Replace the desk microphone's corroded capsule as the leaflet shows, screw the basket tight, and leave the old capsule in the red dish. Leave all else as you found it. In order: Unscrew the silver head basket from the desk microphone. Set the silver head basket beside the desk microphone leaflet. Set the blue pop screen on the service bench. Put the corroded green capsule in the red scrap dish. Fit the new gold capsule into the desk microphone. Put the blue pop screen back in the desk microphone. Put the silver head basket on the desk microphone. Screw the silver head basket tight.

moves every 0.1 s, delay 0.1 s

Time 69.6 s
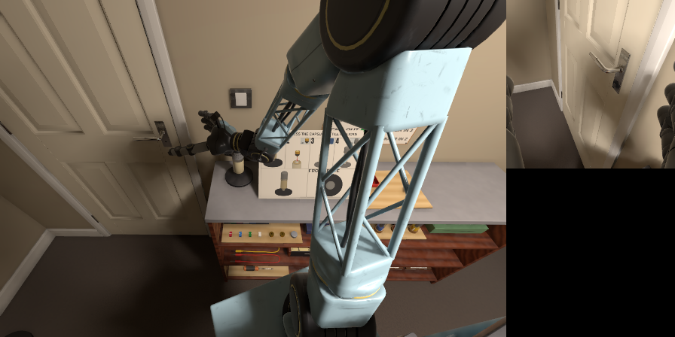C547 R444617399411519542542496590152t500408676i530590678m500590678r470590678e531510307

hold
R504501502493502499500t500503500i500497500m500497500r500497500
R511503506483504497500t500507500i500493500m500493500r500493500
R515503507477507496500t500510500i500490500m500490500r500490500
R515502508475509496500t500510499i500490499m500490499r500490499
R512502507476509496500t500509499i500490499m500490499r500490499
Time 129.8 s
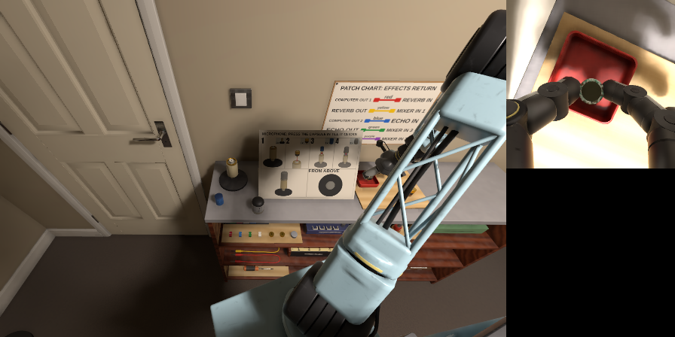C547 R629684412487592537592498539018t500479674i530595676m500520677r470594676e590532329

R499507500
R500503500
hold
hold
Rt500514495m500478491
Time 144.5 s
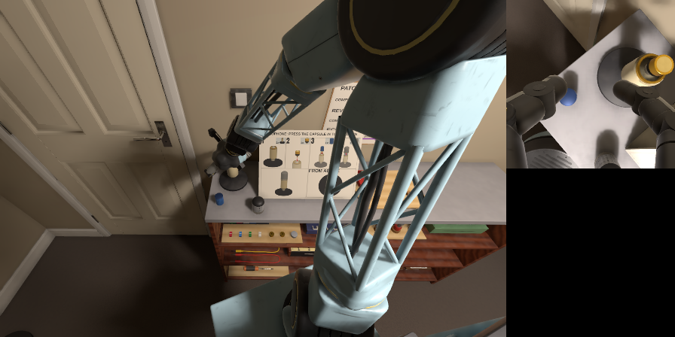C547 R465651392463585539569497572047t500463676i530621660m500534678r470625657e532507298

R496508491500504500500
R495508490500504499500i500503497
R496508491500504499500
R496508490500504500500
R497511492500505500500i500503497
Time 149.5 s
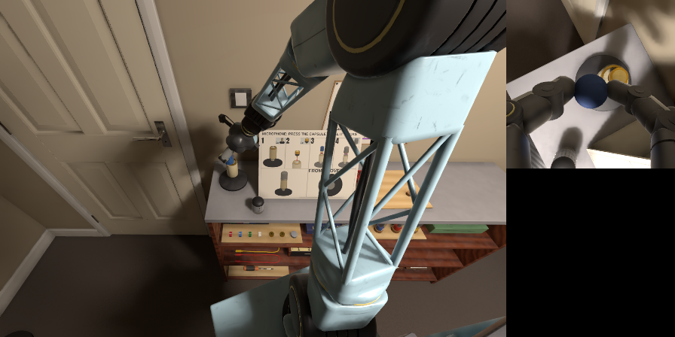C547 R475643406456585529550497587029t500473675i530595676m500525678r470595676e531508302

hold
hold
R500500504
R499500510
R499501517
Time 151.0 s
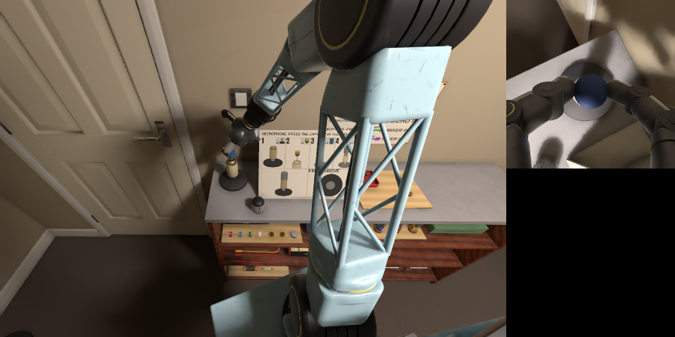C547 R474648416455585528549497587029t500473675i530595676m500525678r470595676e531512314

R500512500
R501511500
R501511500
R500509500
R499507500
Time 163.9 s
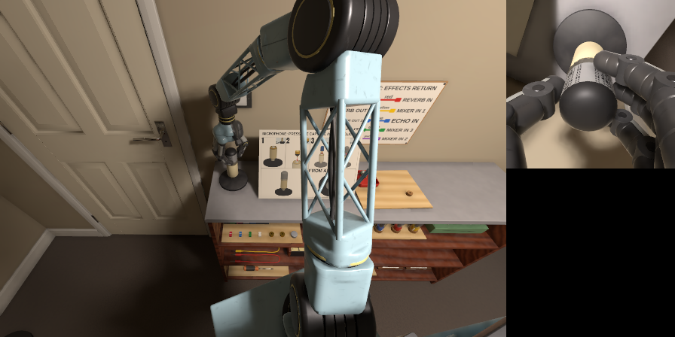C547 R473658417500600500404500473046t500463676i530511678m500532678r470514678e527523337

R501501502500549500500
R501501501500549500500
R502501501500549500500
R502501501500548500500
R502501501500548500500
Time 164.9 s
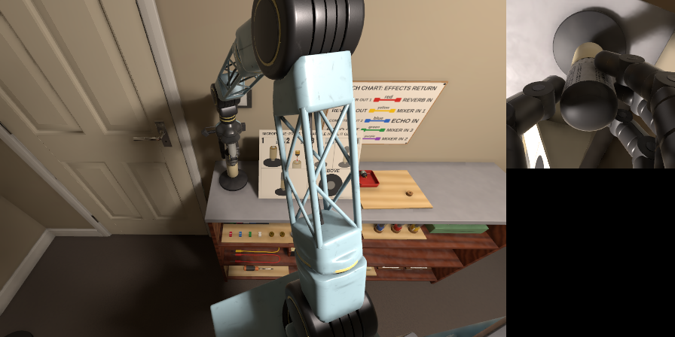C547 R474658417499600500491500600046t500463676i530512678m500532678r470514678e513521331

R503501500500547500500
R503501500500547500500
R503501499500546500500
R503501499500546500500
R503501499500547500500
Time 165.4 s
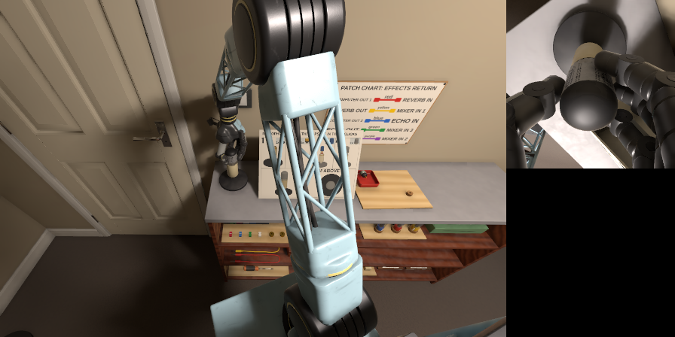C547 R474658417499600500569501572046t500463676i530512678m500532678r470514678e506521328

R503501499500547500500
R502501498500546500500
R502501498500546500500
R502501498500547500500
R501501498499547500500
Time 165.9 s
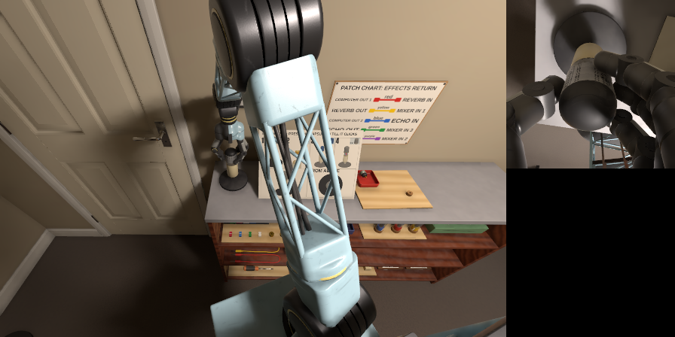C547 R475658417499600501600501496046t500463676i530511678m500532678r470513678e499522325

R501501498499548500500
R501501498500548500500
R500501498500548500500
R500501498499547500500
R500501499499541500500
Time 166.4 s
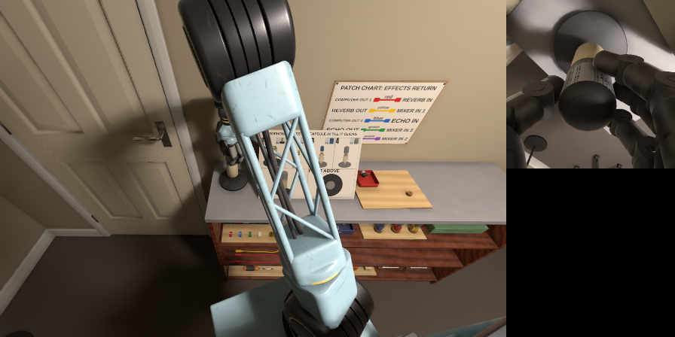C547 R474658416500600500561501421046t500463676i530511678m500532678r470513678e491523322

R500501499500531500500t500512497i500498500
R500501499500518500500
hold
hold
hold
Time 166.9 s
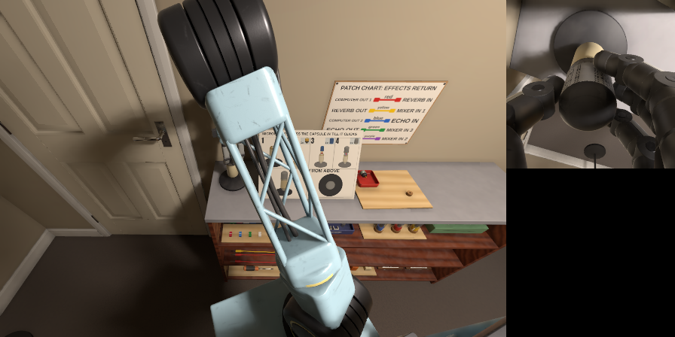C547 R474658416500600500535500406046t500463676i530511678m500532678r470513678e487524321

R500500502t500506499i500499500m500497500r500496499
R500500504500499500500t500501500i500499500m500499500r500500501
R500500504t500499500i500501500m500501500r500501500
R500500504500498500500
Rt500498500i500500499r500500499
Rt500498500i500500499m500500499r500500499
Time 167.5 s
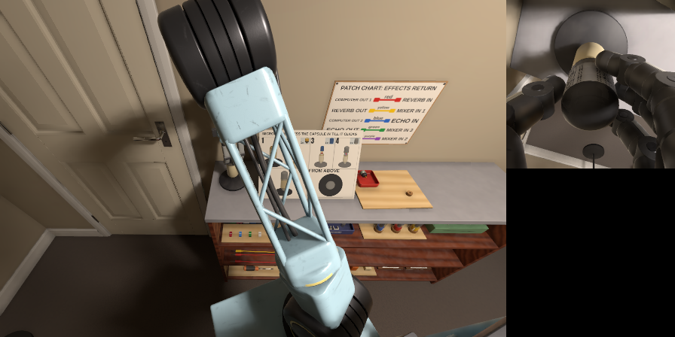C547 R474658417500600500537500407050t500462676i530514679m500535679r470517679e487525322

R500500502500499500500t500495500i500504499m500503499r500503499
R500500502500498500500t500492500i500512499m500507499r500511499
R500500501501495500500t500489500i500521499m500512500r500517499
R500500500501490500500i500525499r500521498
R500500499500480500500t500496500i500517500m500504500r500518499
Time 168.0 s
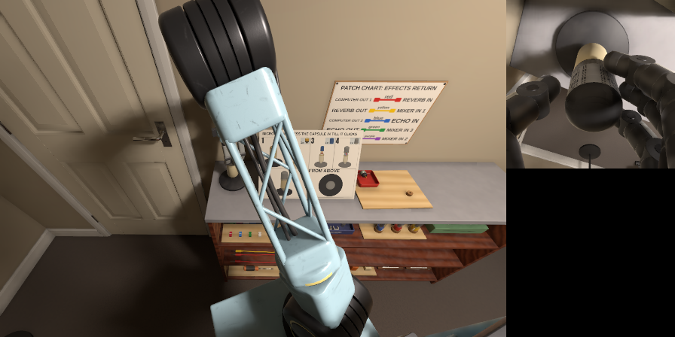C547 R474658417500600500541500409067t500453676i530528677m500544678r470529678e488525322

R500500499500469500500m500498500r500509501
R500499499500460500500t500501500i500502501m500496500r500502501
R500499499500455500500t500502500m500496500
R501500499500453500500t500503500m500497500
R501500499500453500500t500504500m500497500
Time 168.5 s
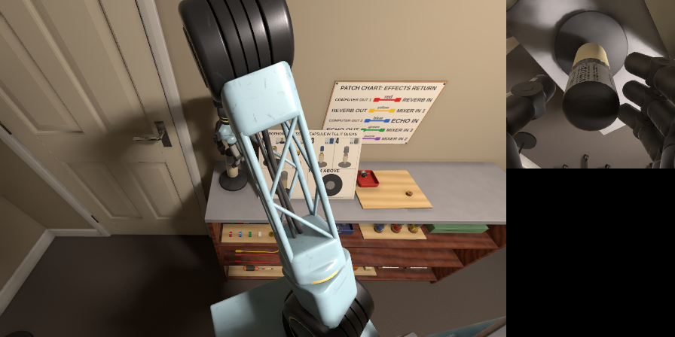C547 R474658417500600500588500453068t500452676i530541678m500543678r470541678e495523324

R501499499500453500500t500504500
R500500500500454500500t500504500
R501501500500454500500
R501500500500454500500e517497507
R501499500500454500500
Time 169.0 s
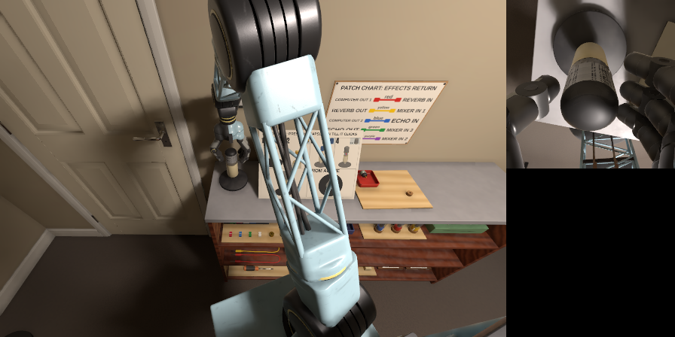C547 R474658417500600500593500536061t500456676i530541678m500541678r470541678e503521327

R500500500500454500500
R500500500500454500500
R500500500500454500500
R500500500500454500500
R500500500500454500500
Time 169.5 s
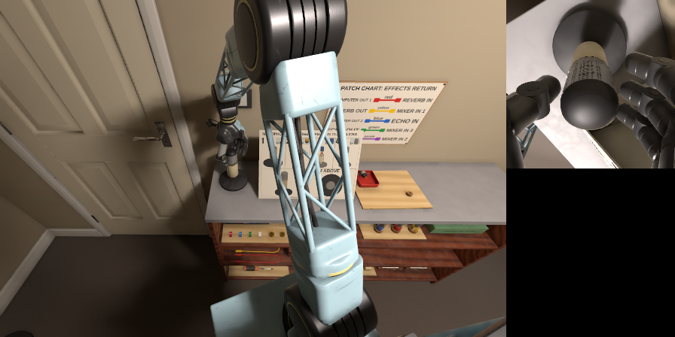C547 R474659417500600500534500594061t500457676i530541678m500541678r470541678e510521330

R500500500500454500500
R501500500500454500500
R501500500500454500500
R500500499500454499500
R500500499500454499500
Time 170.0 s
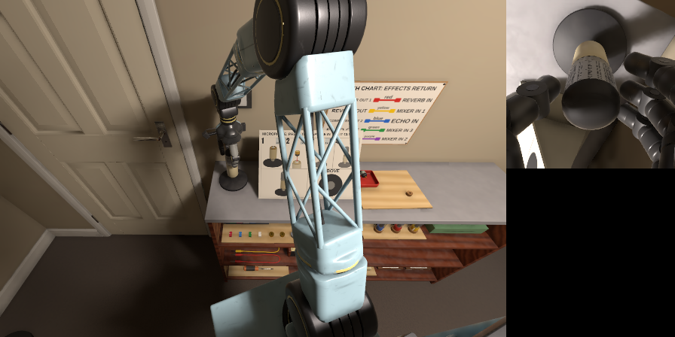C547 R474659417500600500452500588061t500457676i530541678m500541678r470541678e516521332

R500500500500454500500
R500500501499454500500
R500500500499454500500
R500500500500453500500
R501500500500453500500
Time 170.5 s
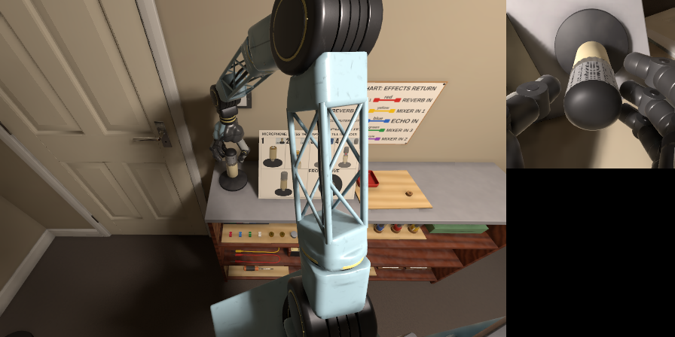C547 R474659417500600500402500521061t500457676i530541678m500541678r470541678e523522335

R500500500500452500500
R500501500500452499500
R500500500500452499500
R500500500500452500500e519505509
R500500501500452500500
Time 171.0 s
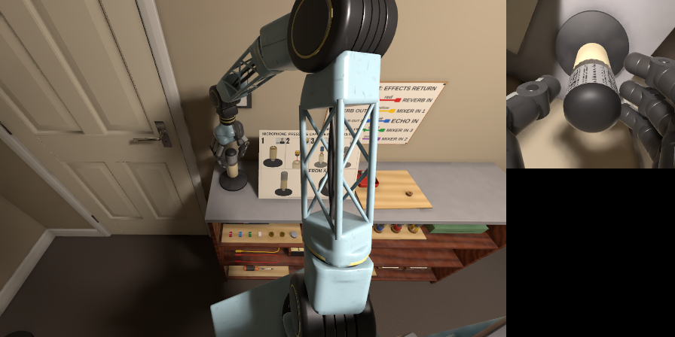C547 R474658417501600500422500438061t500457676i530541678m500541678r470541678e531524340

R501500501500452500500
R500500501500452500500
R500501501500452500500
R500501501500452500500
R499500500500452500500
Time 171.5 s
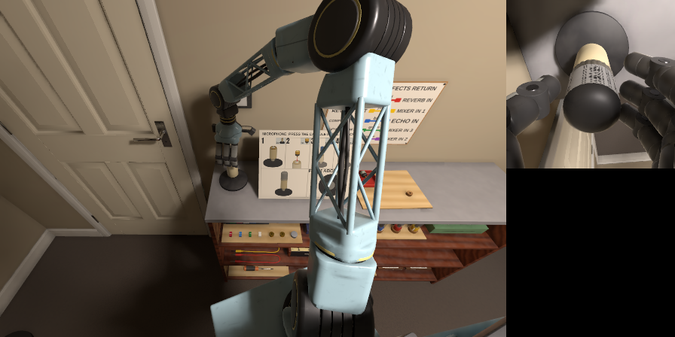C547 R474659417500600500499500400061t500457676i530541678m500541678r470541678e541528345

R498500500500457500500
R499500501500465500500
R499500500500478500500
R499500500500491500500
hold
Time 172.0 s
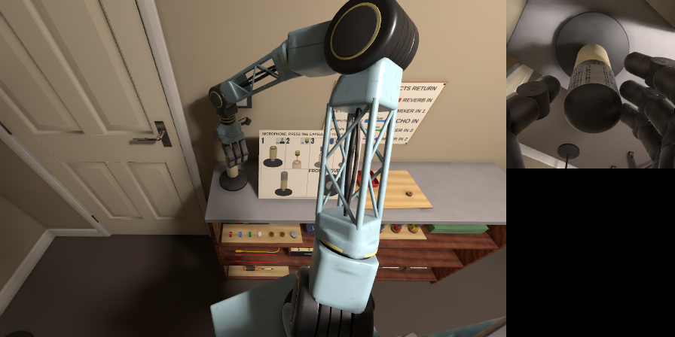C547 R473659417500600500557500418061t500457676i530541678m500541678r470541678e546531348

hold
hold
R501500500500500500500t500504500i500496500m500496500r500496500
R500500500t500508500i500493500m500493500r500493500
Rt500511500i500490500m500490500r500490500
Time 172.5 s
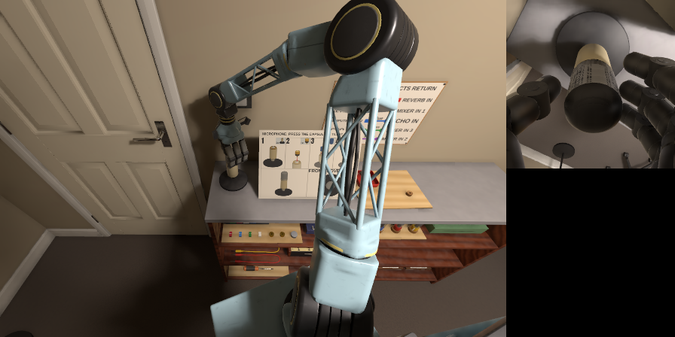C547 R474659417500600500557500418055t500459676i530538678m500538678r470538678e546531348

Rt500512500i500489500m500489500r500489500
Rt500501500i500501500m500499500r500501500
Rt500501499i500502500m500498499r500502500
R500500500t500505497i500502499m500496498r500502499
Rt500507497i500498499r500498499
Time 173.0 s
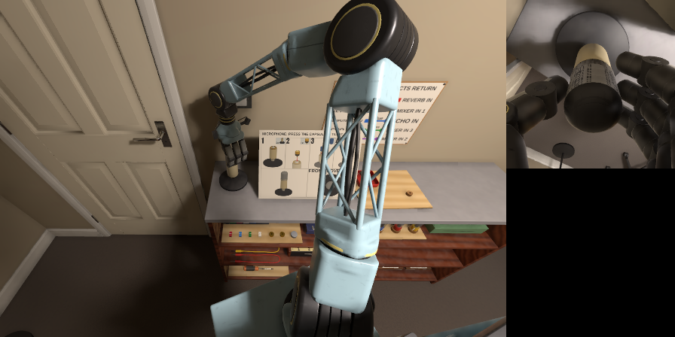C547 R473659417500600500557500418047t500466676i530533678m500536678r470533678e546531348

R500499500500509500500t500509498i500495499m500492499r500495499
R501499500500522500500
R501498500500534500500
R501498500500543500500t500508498i500497500m500491498r500498500
R501499500500548500500t500509498m500490498r500498500
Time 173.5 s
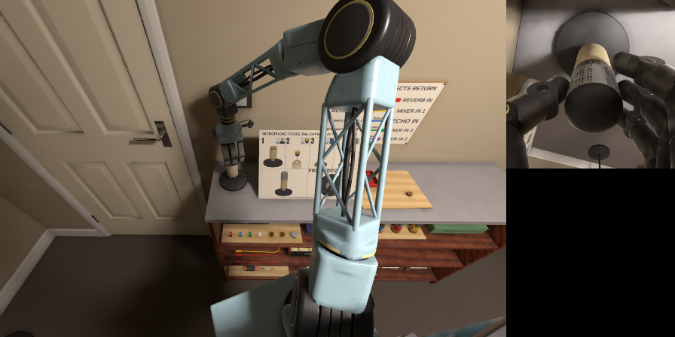C547 R474659417500600500516500401046t500468675i530528677m500536679r470528677e541528346

R502499500500549500500
R502499500501549500500i500499500m500489498
R502498500501549500500i500499500r500499500
R501498499500548500500
R501499500500547500500
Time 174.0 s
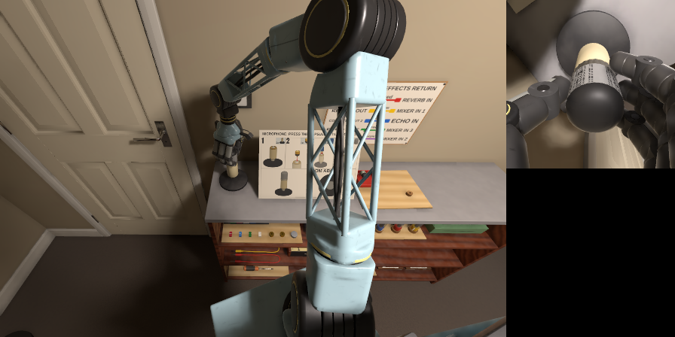C547 R475659417500600499432500426045t500469675i530526677m500537679r470527677e532525340

R501499500501547500500
R501498499501547500500i500499500m500487498r500499500
R501498499500547500500
R501499499500547500500
R500499500500547500500
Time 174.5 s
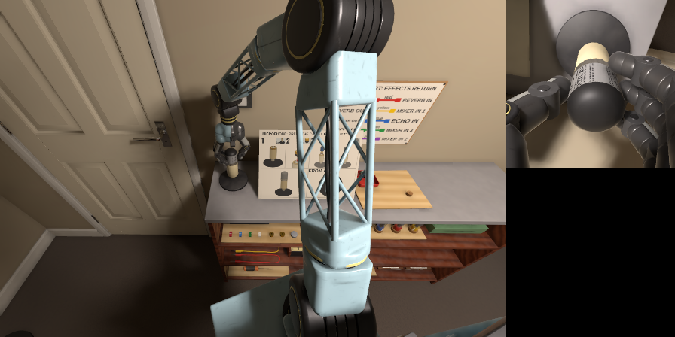C547 R475659417500600499400500503045t500469675i530525677m500538679r470526677e524522336

R500499500501547500500
R500499500501547500500
R500499500500548500500
R500499500500548500500
R501499500500547500500
